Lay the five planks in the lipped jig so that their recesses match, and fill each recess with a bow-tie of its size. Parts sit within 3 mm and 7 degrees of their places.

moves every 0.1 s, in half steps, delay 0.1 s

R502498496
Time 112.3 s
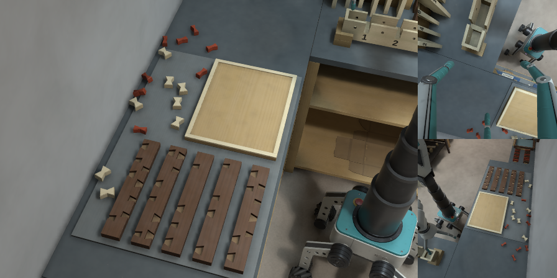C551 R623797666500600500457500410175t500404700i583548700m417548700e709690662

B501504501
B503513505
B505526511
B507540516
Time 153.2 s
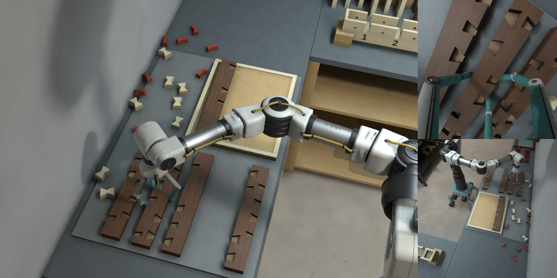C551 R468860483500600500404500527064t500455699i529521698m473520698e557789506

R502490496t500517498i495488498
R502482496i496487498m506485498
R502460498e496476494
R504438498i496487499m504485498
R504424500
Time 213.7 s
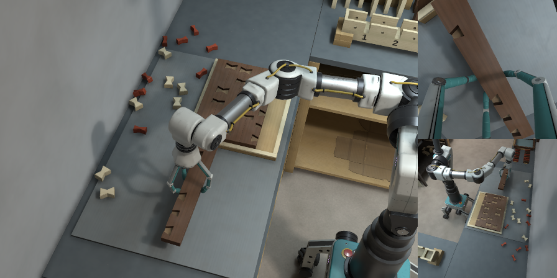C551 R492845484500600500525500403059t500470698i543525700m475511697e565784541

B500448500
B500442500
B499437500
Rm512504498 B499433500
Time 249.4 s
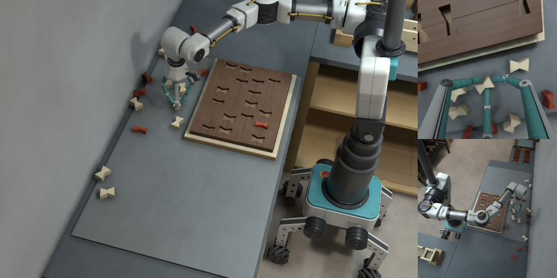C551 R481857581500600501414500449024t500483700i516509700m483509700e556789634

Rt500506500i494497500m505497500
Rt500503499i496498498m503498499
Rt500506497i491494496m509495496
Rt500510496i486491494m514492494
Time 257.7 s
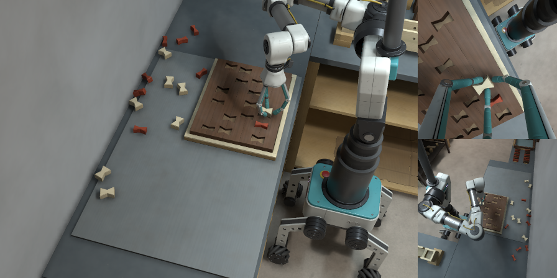C551 R561847566502600496524496403025t500481699i516509700m484510699e565784659

R490480508506564502500
R488490510508584502500
R492498508508576502500
R494508504504550502500
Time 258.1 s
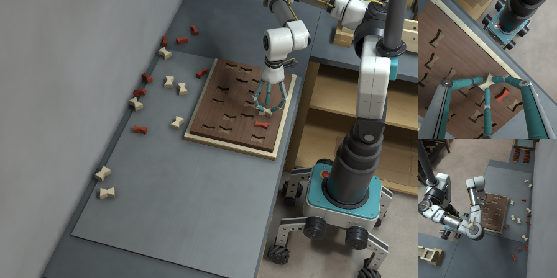C551 R559844568501600499483499401025t500481699i516509700m484510699e565780659

R498520502
R500534500i500501500m499500500
R500542498
R502540498
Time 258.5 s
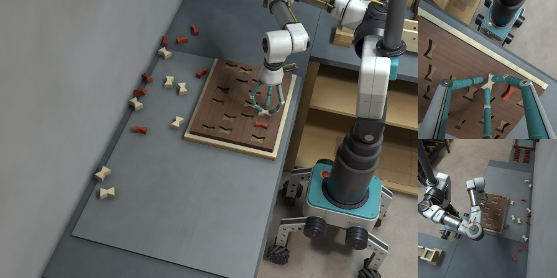C551 R559847568500600499473499404024t500481699i517508698m484509698e565781659

R502544500m499502502
R502544502
Ri500506505m498505505
R504542504i499507506
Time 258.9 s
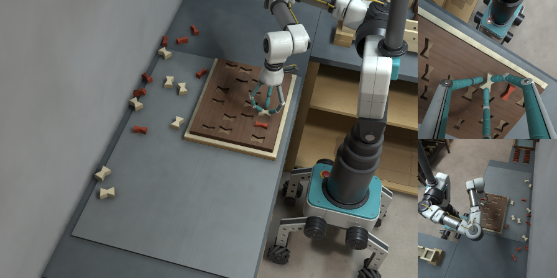C551 R558848567498600498473498404023t500481699i517506695m484506696e565782659

Ri499508507m498506506
Rm497507507
Ri499509507m497508507
Ri500510507
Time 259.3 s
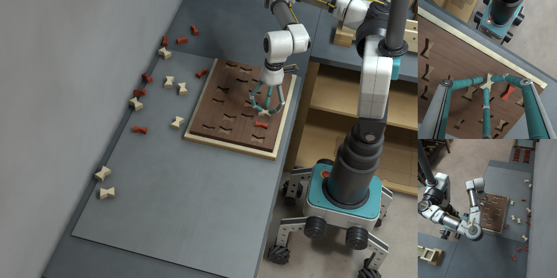C551 R559847567498600498473497404023t500481699i517506697m484506697e566782660

R504544504506500496500i500511507m497509506
Ri500512507m496510506
Rm496510506
R502544502i500512506m496510506
R502538502i500513506m496510506
R502526500t500494500i505516506m491513505
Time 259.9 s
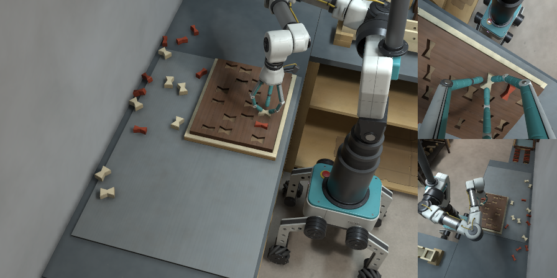C551 R559847568499600498473498404024t500481699i517507699m484508699e566782660

R502506500i506517505m489514505
R496490498504504498500t500496500i508516505m488513504
R484480494502514500500i509515504m487512503
R466478491502530500500i508509501
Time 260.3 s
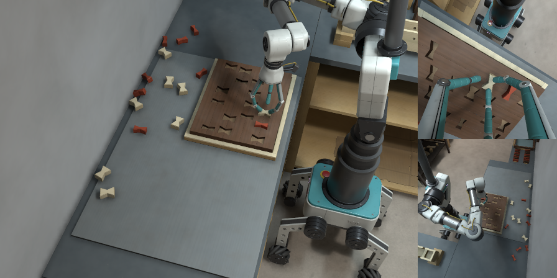C551 R559846569500600499472499404036t500475699i518516702m481516702e565781659

R442482491502550500500i502498498m502495497
R422492492502568500500i498490496m506491496e496484486
R404498492500582500500i497489497m506492497
R398498490500588502500m503496499
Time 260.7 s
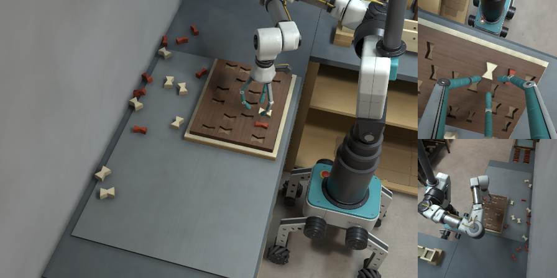C551 R550843567501600500449501414044t500476699i524519702m475517701e564778657

R394500490500590502500
R394500490500590502500i499499499m501499500
R394500490500590502500
R394500490500592502500
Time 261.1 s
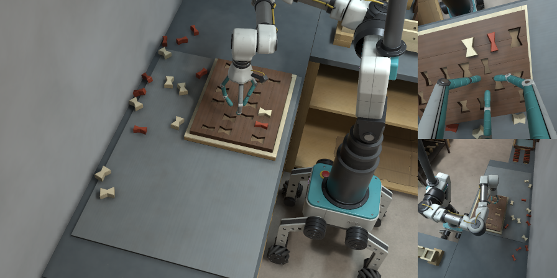C551 R531843566501600500412501452037t500476699i522513700m479513700e562777652

R394500488500592502500e483492450
R394500488500592502500
R394498490500590502500
R394498490500590502500
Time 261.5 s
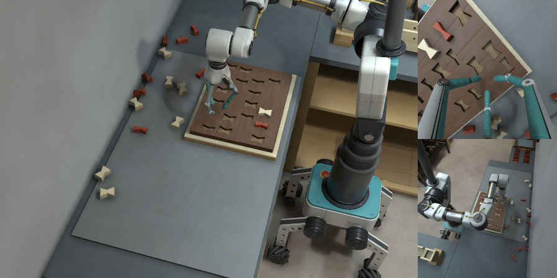C551 R513843564501600500400501506036t500476699i521512699m479512700e559776643

R394498490502590502500
R398500490502586502500
R408504490502580502500e488502414
R426510491500564502500
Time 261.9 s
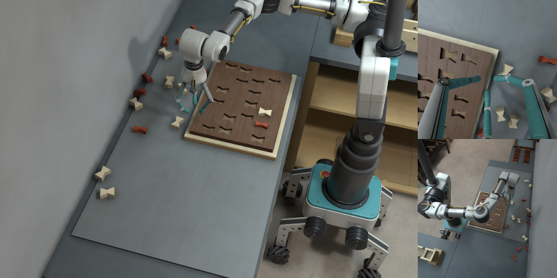C551 R494843563501600500418501557036t500476699i521512699m479512700e556776630

R450520495500544504500
R472528497500524504500
R490534498
R498530498500504502500
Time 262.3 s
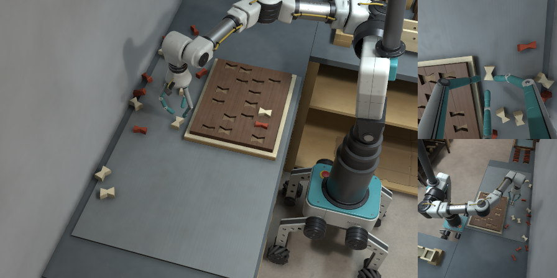C551 R483846562501600500439500579036t500476699i521512699m479512700e555777620

R502522498
R502512500
hold
hold
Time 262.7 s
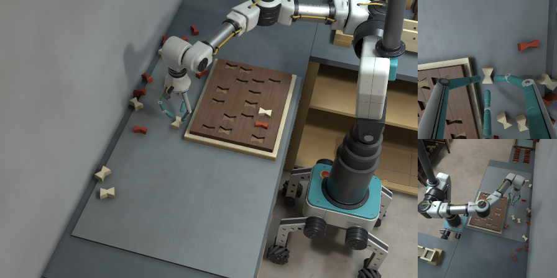C551 R483851562500600500441500581036t500476699i521512699m479512700e555780620

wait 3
R502500498
R502502498
R504510498
R504518500500502500500
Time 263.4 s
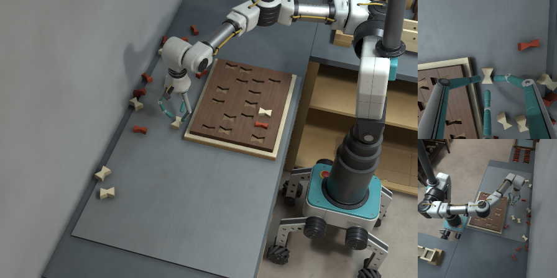C551 R483852562500600500441500580036t500476699i521512699m479512700e555780620

R504526500
R502530498t500503500i498499500m503498500
R502524498t500505500i496498500m505497500
R502514498t500505500i496498500
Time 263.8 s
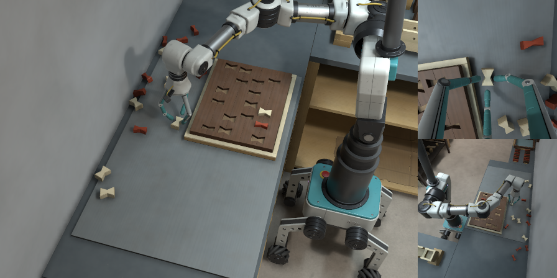C551 R483856562500600500441500581033t500477699i520512699m481511700e555783621

R502506498t500505500i496498500m505497500
Rt500505500i496498500m505497500
R502500498t500505500i496498500m505497500
Rt500505500i496497500m505497500
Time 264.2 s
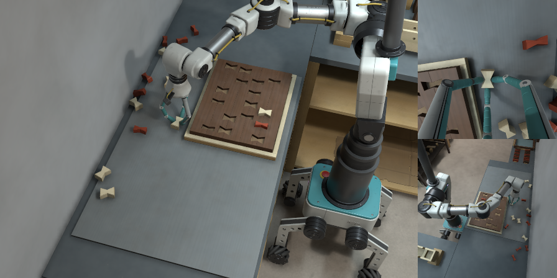C551 R483858562500600500441500581021t500483699i515509699m486508700e555784621

Rt500502499i497498499m504498498
Rt500506497i492495497m509495496
R502492498t500510496i487492495m514492494
R502482498t500511496i486492494
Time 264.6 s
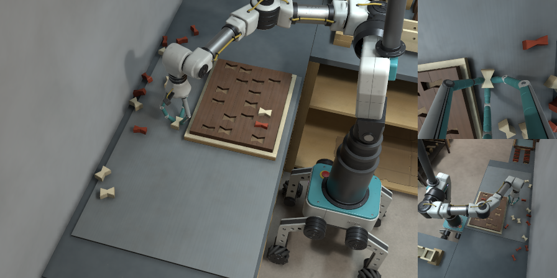C551 R483858562500600500441500581017t500486699i514508699m488507699e555784621

R502460498t500510497m513492495e500476490
R504438498500498500500
R510424496500494500500t500508498i489493496m511493496
R524424490500484500500t500506498i491495497m509495496
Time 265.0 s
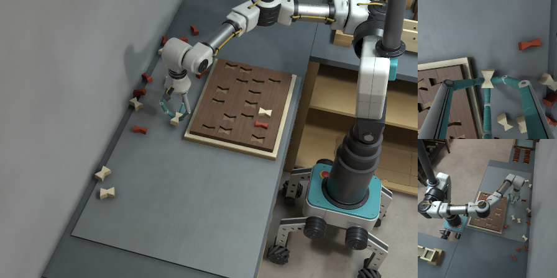C551 R483851562500600500441500581017t500486699i514508699m488507699e555780620

R546444483500466500500
R571464473500448498500t500507498
R595482464500430498500m509495497e505490540
R611492458500418498500e505494538
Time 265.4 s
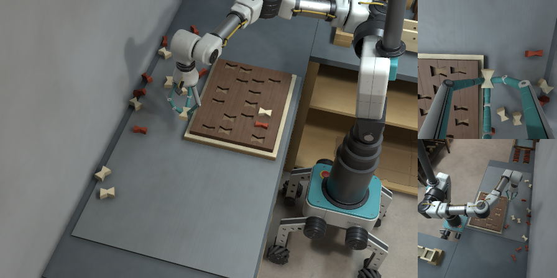C551 R491842559500600500425500566017t500485699i514509699m488507699e556775624

R619496454500410500500e505494534
R623498454500408500500
R623500454500408498500i491493497m510494497
R623500454500410498500i492494497m510495497
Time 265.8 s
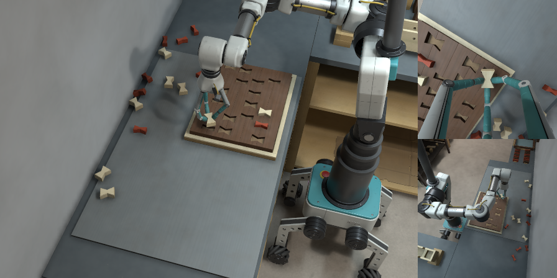C551 R511841552499600500402499518017t500485699i514509699m488507699e557773631

R623500454500410498500i491494496
R621498454500410498500
R617498456500412498500m509495497e498504488
R607500458500420498500e498500486
